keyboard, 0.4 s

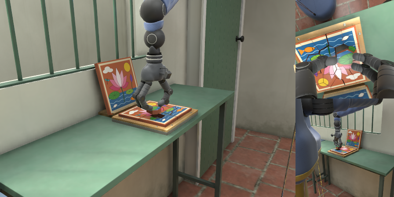R 18 325 971, -2 100 0, -81 -2 -58, 38, tips 0 -31 159, 15 29 160, -15 29 160. Base. Camera 1189, -1 28 96, 100 2 0

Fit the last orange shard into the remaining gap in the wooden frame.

> d10 f4 w1 x15
